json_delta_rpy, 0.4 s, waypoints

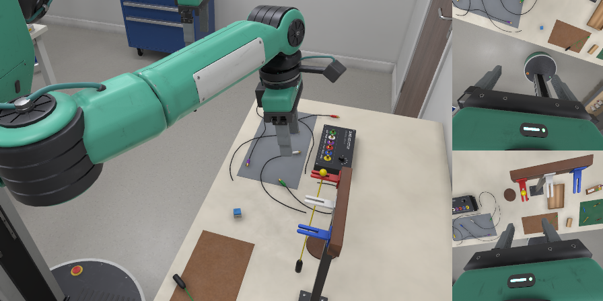R 724 48 1256, 21 -2 -98, -9 -100 0, 60. L 476 314 1314, 0 0 -100, 0 -100 0, 110. Camera 732 -516 1707, -17 74 -66, 98 21 -1

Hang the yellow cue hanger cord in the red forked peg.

{"right": {"position": {"x": -25.2, "y": 2.8, "z": 6.2}, "rotation": {"roll": 0.0, "pitch": 0.4, "yaw": 0.0}}, "left": {"position": {"x": 0.4, "y": 0.3, "z": -0.3}, "rotation": {"roll": 0.1, "pitch": -0.1, "yaw": 0.0}}}
